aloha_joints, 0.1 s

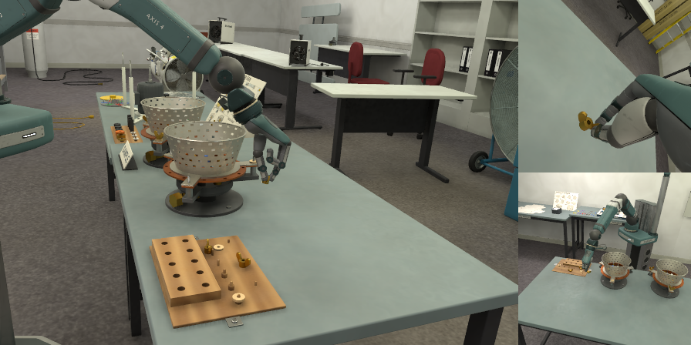R joints -24 48 78 21 -12, 679 289 122, 1 -14 -99, 82 56 -8, 0, tips 15 41 124, 16 55 125, 7 44 64. Torso joints 640. Base. Camera 1071 -599 459, -40 86 -32, 90 44 5
[-0.426, 0.835, 1.365, 0.360, -0.217, 0.00, 0.015, 0.041, 0.124, 0.016, 0.055, 0.125, 0.007, 0.044, 0.064, 0.640, 0.000, 0.000, 0.000]

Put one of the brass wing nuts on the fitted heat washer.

[-0.502, 0.862, 1.277, 0.464, -0.240, 0.00, 0.016, 0.050, 0.121, 0.018, 0.045, 0.122, 0.007, 0.045, 0.063, 0.640, 0.000, 0.000, 0.000]
